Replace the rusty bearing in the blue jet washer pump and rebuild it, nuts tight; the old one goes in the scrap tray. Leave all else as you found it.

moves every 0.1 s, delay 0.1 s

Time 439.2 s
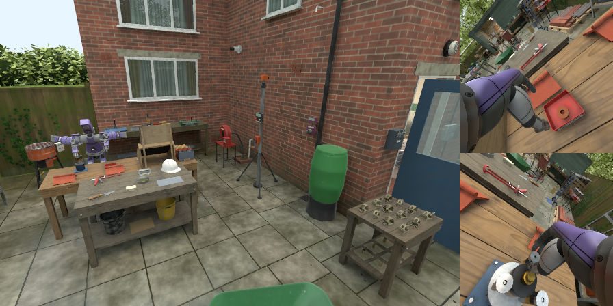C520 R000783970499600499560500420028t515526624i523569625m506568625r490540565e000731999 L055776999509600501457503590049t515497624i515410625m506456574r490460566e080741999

R500501499501454499500
R500500498501455500500
R501500498500453500500e508530490
R500500499500450500500
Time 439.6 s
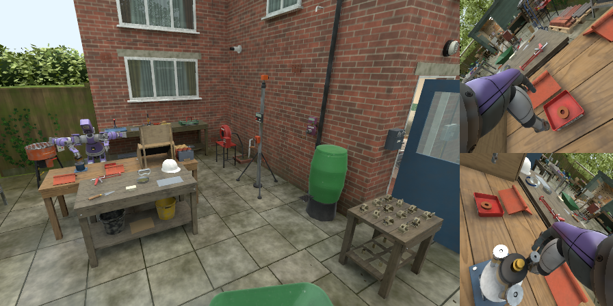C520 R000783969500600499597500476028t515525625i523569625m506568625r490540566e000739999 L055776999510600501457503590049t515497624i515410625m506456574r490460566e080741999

R499501500501447500500t500505500i500496500m501496500
R500500500500445500500t500506500m501495500
R501501500500452499500i500495500m500495500
R501500500500474500500t500504500i500495500m499500500
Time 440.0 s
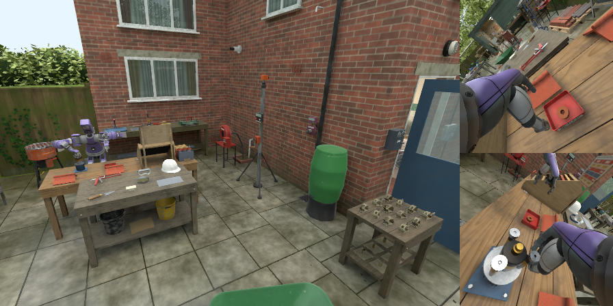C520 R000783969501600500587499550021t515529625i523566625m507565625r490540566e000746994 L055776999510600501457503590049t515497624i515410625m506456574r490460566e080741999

Rt500503499i500499500m500499500
R500500500500499501500t500510497i500497499m500497499r500500499
R500501500t500514496i499495498m500494498r500500497
Rt500513496
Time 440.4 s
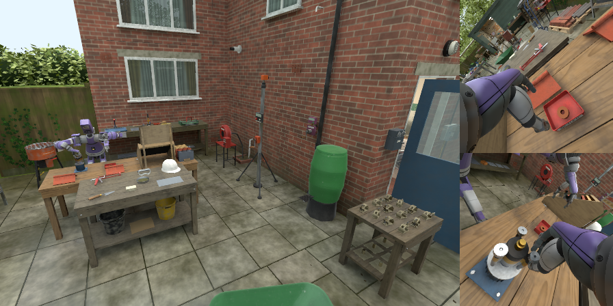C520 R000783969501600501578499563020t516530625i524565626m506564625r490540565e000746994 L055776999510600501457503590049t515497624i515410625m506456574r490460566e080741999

R500500500499509500500i499494498m500494498r500500497
R500500500499530500500r500500497
R500500500500547500500e458492511
R500500500500553500500t501514496r500501497
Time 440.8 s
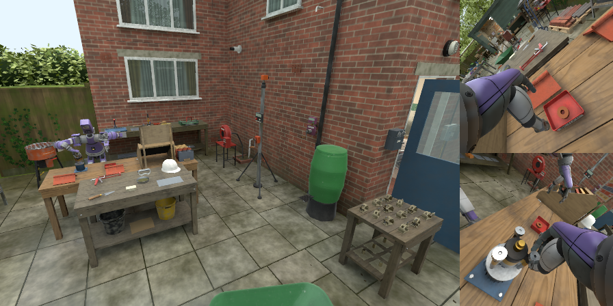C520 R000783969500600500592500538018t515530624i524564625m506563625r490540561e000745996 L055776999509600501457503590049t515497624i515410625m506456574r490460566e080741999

R500500500500553500500t502515496i499494499m500493498r500501497
R500500500500549499500t502517495i499493498m500492497
R501500500500547499500t502518495i499492498r500501498e491482507
R501500500500547499500
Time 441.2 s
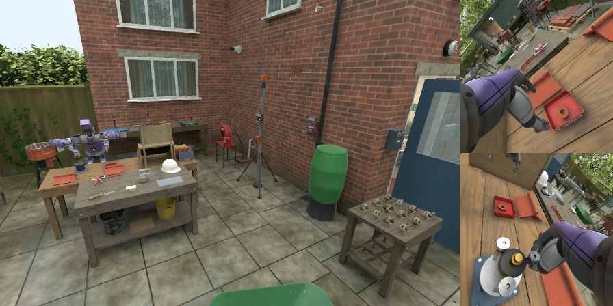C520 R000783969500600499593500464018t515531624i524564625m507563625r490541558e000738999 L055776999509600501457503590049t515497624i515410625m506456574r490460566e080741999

R501500499500548500500m499492497r500501499e512494496
R501500499500552500500
R501501499500554500500
R500501499500556500500e543486491
